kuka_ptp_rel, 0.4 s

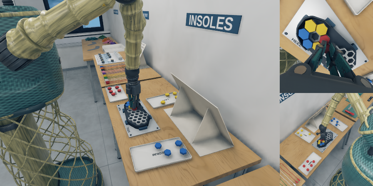R joints 120 25 25 122 -88 -34 52, 580 -166 76, -1 0 -100, 48 -88 0, 13. Torso joints 807. Base. Camera 329 -1034 641, 28 84 -47, 94 -34 -4

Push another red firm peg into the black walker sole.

PTP_REL {A1 -0.53, A2 -6.80, A3 5.93, A4 -0.64, A5 3.18, A6 -1.40, A7 8.10}
GRIP(47.9)
SET_torso({t1 -2.1})
